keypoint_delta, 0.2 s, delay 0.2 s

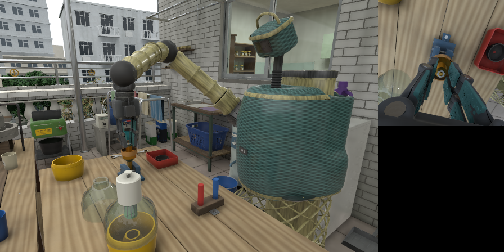R -216 244 741, 0 100 -1, 84 0 55, 22. Camera 390, 0 25 97, 100 0 0

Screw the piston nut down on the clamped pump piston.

R500500499508501493494500508
